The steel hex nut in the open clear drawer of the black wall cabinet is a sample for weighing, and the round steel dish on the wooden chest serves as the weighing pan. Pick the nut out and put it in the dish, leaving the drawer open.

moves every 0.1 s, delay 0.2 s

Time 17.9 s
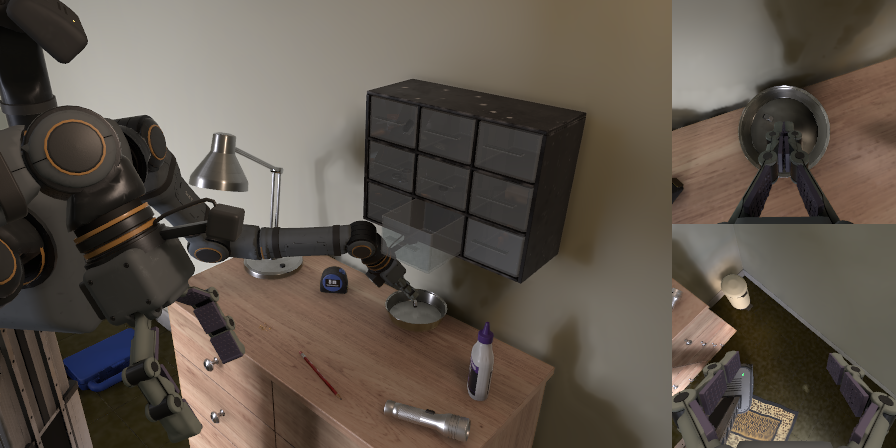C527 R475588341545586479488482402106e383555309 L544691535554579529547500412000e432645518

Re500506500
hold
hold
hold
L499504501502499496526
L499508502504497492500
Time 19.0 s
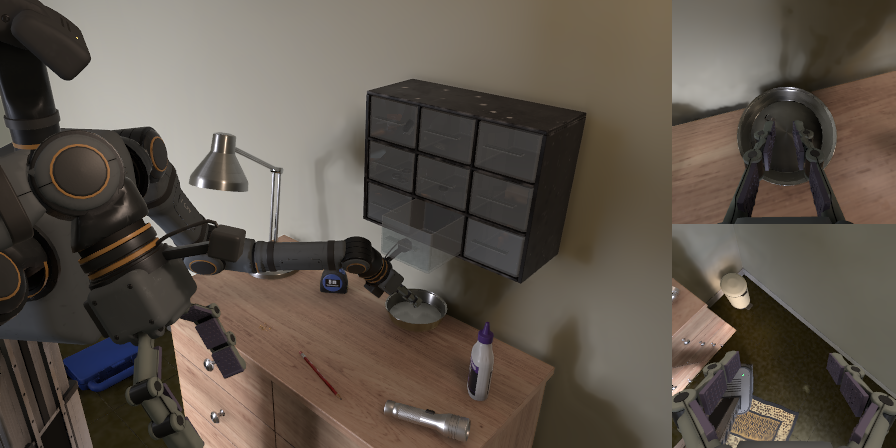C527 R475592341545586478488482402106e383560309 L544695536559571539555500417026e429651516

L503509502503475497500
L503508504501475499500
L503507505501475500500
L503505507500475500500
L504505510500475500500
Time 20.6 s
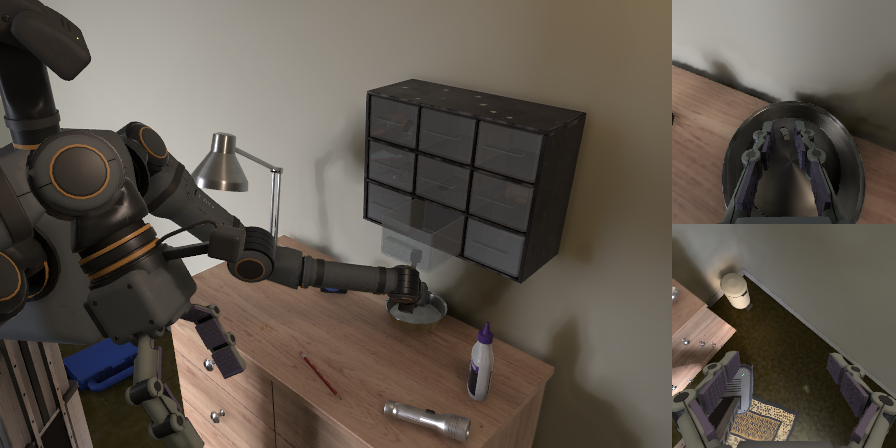C527 R475592341545586479488482402106e383560309 L548703545523567571595500469026e457643498

hold
hold
hold
hold
hold
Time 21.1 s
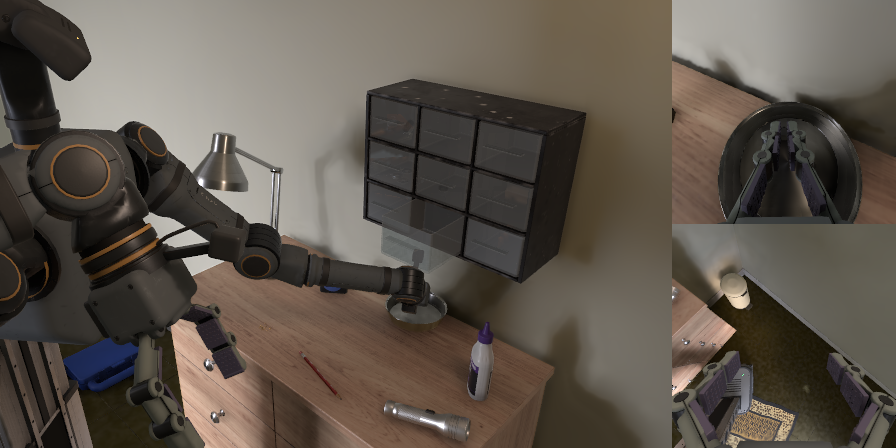C527 R475592341545586479488482402106e383560309 L549703545520567572596500473007e460641497

hold
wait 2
L499496499500502500500
L498493497500506500500
L497492494500511500500
L497492491500516499500
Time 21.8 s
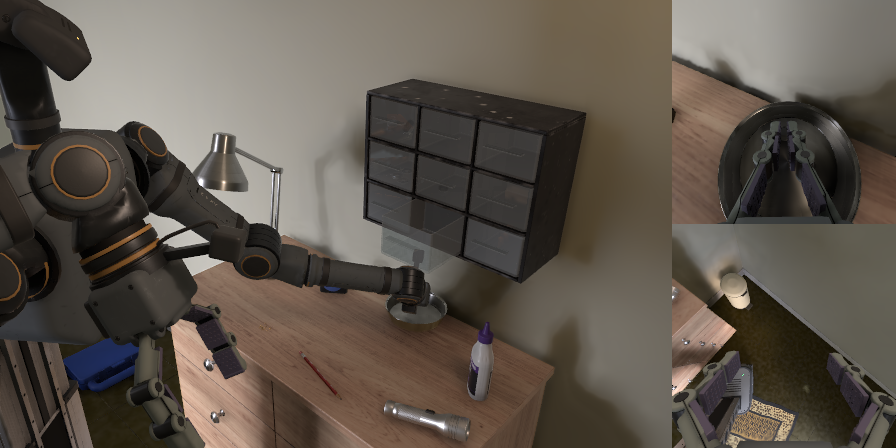C527 R475592341545587479488482402106e383560309 L549702544520567571596500472007e460641497

L497495488500519499500
L497498487500520500500
L497501487500518500500
L498503489500515500500
L498505491500510500500
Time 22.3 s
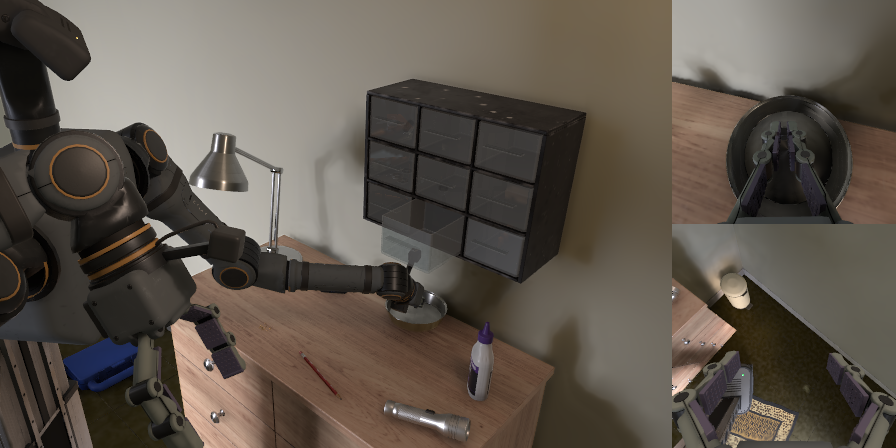C527 R475592341545587479488482402106e383560309 L548700540536567565587500452007e448649499

L499506494
L499504497
hold
L499500500
hold
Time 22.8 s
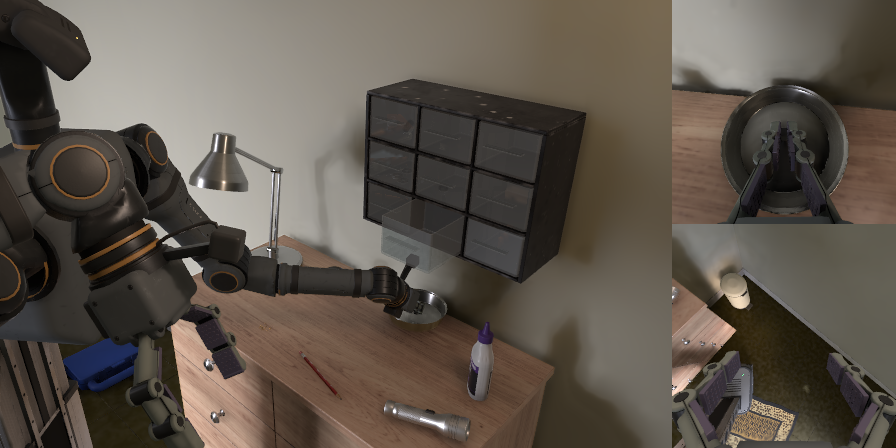C527 R475592341545587479488482402106e383560309 L548702537543567561581500442007e443652500

hold
L499499501500500500536
hold
hold
L499499500
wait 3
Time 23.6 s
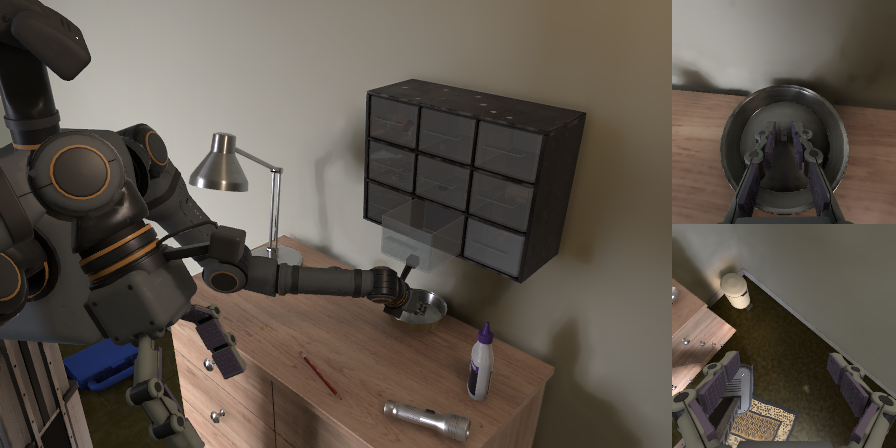C527 R475592341545586479488482402106e383560309 L548703537543567561581500442028e443652500

hold
L498498499
L496496497
L493493493500502499500
L489489488500506499500
L486486484500511500500
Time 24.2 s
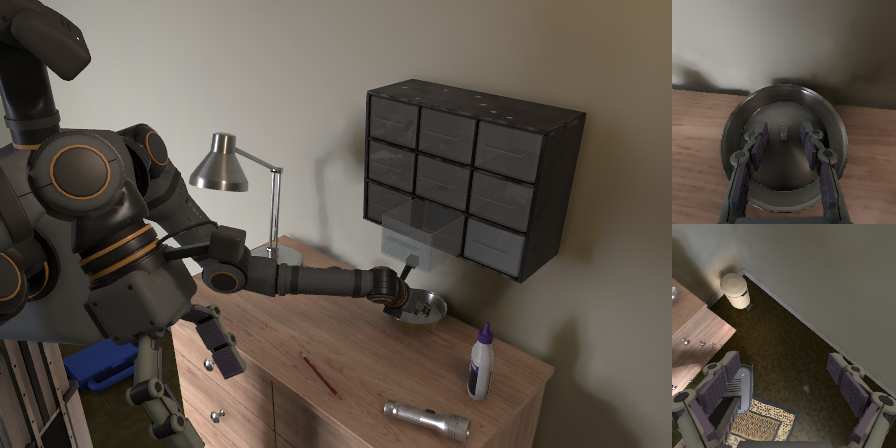C527 R475592341545586479488482402106e383560309 L548702537543567561581500442043e443652500

L484483481500516500500
L482482479500519500500
L479481475500521500500
L477480472499518501500
L475478468498512502500
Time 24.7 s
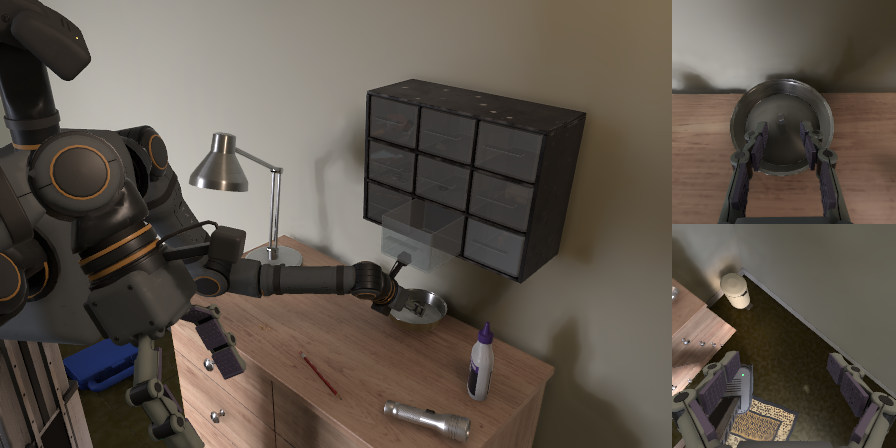C527 R475592341545587479488482402106e383560309 L543697530552567554572500431043e432656503

L477479469498506502500
L481483474498502502500
L487489483
L493494491
hold
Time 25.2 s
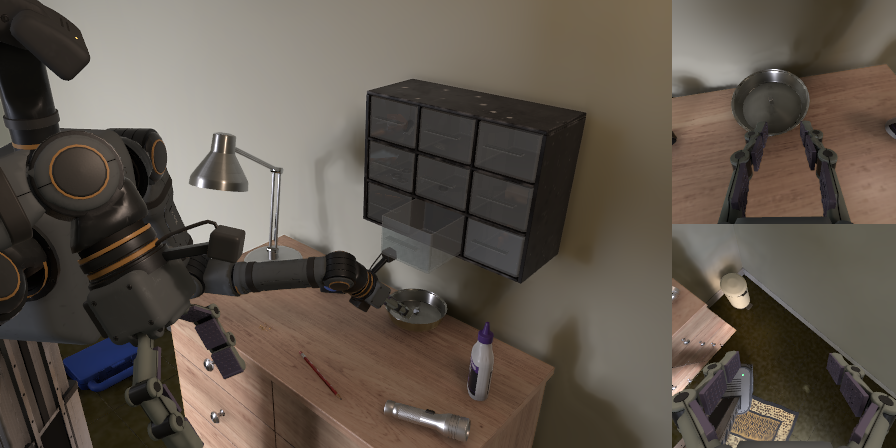C527 R475592341545587478488482402106e383560309 L534689519558569543560500420043e420658503

L498499500
hold
hold
hold
hold
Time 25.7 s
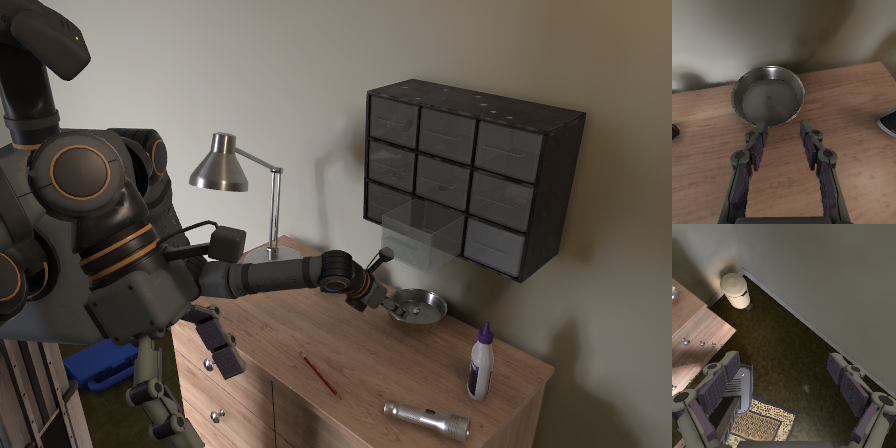C527 R475592341545587479488482402106e383560309 L533688516558569543560500420043e419659502

hold
hold
hold
hold
hold
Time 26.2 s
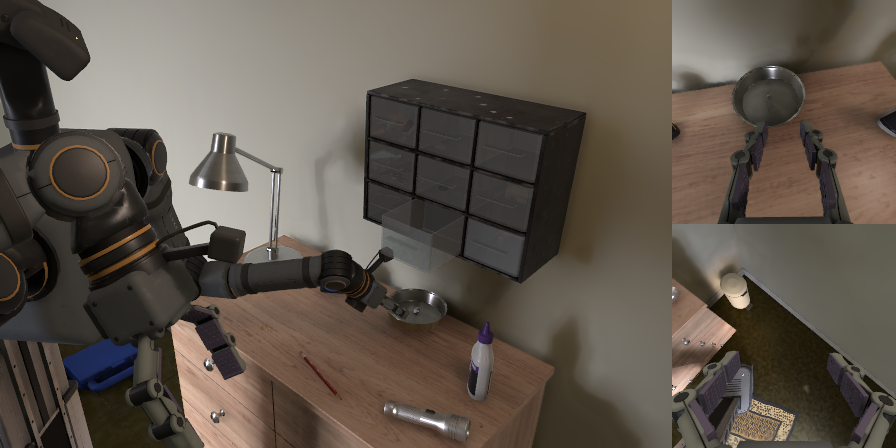C527 R475592341545586479488482402106e383560309 L532688516558569543560500420043e419659502

hold
hold
hold
hold
hold
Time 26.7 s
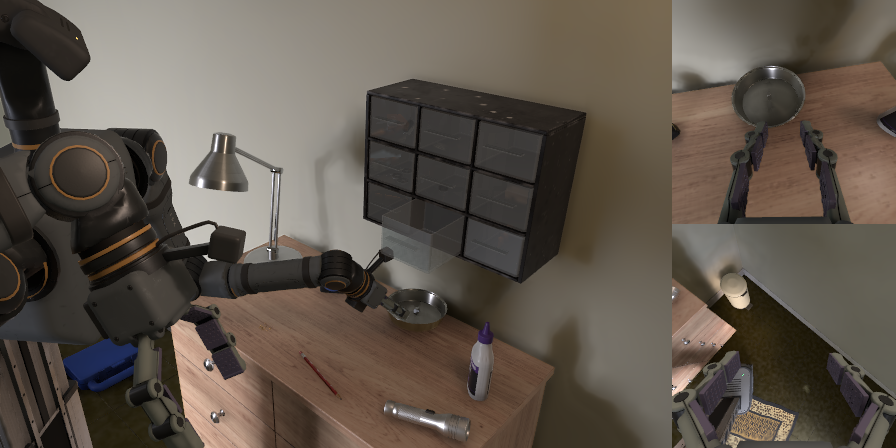C527 R475592341545586479488482402106e383560309 L532688516558569543560500420043e419659502

done
